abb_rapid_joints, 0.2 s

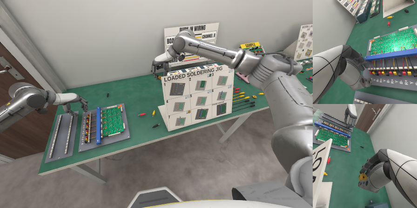R joints 70 50 -59 94 94 -60 -17, 705 -118 177, -1 0 -100, 34 94 0, 18, tips 15 32 134, 26 65 136, 6 66 135, -11 47 60. L joints 26 66 -28 112 78 -60 -12, 599 342 70, -1 0 -100, -64 77 1, 31, tips 15 -27 134, 25 -74 135, 7 -74 135, -12 -75 131. Torso joints 712. Base. Camera 136 -12 598, 65 -10 -75, -15 -99 0
T_ROB_R: MoveAbsJ [70.5,50.3,-59.3,93.6,94.1,-60.3,-16.6], vmax, fine, tool0;
T_ROB_R: g_MoveTo 17.8;
T_ROB_R: Set_thumb [15.4,31.7,134.3];
T_ROB_R: Set_index [25.9,65.4,135.5];
T_ROB_R: Set_middle [6.4,66.0,134.6];
T_ROB_R: Set_ring [-10.9,46.6,59.9];
T_ROB_L: MoveAbsJ [26.0,65.7,-27.5,112.0,78.2,-60.4,-12.4], vmax, fine, tool0;
T_ROB_L: g_MoveTo 30.8;
T_ROB_L: Set_thumb [14.7,-27.1,134.2];
T_ROB_L: Set_index [25.0,-73.9,135.3];
T_ROB_L: Set_middle [6.8,-74.4,135.1];
T_ROB_L: Set_ring [-11.7,-74.8,131.0];
Set_torso [711.7];
Set_base [0.0,0.0,0.0];

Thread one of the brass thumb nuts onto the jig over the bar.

T_ROB_R: MoveAbsJ [70.5,50.1,-59.3,93.0,94.3,-60.4,-17.0], vmax, fine, tool0;
T_ROB_R: g_MoveTo 3.2;
T_ROB_R: Set_thumb [16.7,44.6,131.0];
T_ROB_R: Set_index [24.4,57.6,133.1];
T_ROB_R: Set_middle [6.3,61.4,132.3];
T_ROB_R: Set_ring [-11.6,46.2,60.2];
T_ROB_L: MoveAbsJ [26.2,65.5,-27.6,111.8,78.2,-60.4,-12.5], vmax, fine, tool0;
T_ROB_L: g_MoveTo 30.6;
T_ROB_L: Set_thumb [14.6,-27.3,134.2];
T_ROB_L: Set_index [25.1,-74.3,135.3];
T_ROB_L: Set_ring [-11.7,-74.4,131.0];
Set_base [-14.5,12.0,5.1];
